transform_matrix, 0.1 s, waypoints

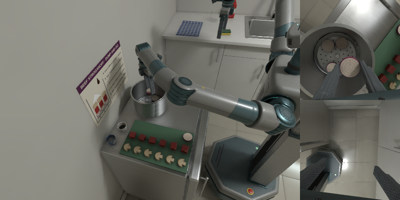R 450 -355 343, 0 0 -100, 0 -100 0, 128. L 713 204 192, -12 8 -99, -81 56 15, 53. Base. Camera 282 869 939, 38 -57 -73, -88 -48 -9
right matrix: 1.000 -0.002 -0.001 0.450 -0.002 -1.000 0.002 -0.355 -0.001 -0.002 -1.000 0.343; gripper: 0.128
left matrix: -0.569 -0.814 -0.119 0.713 -0.823 0.563 0.083 0.204 0.000 0.145 -0.989 0.192; gripper: 0.053
base: 0.000 0.000 0.000

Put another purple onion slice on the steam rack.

right matrix: 1.000 -0.003 0.000 0.450 -0.003 -1.000 0.000 -0.356 0.000 0.000 -1.000 0.342
left matrix: -0.575 -0.810 -0.116 0.703 -0.818 0.569 0.083 0.212 -0.001 0.143 -0.990 0.113; gripper: 0.051
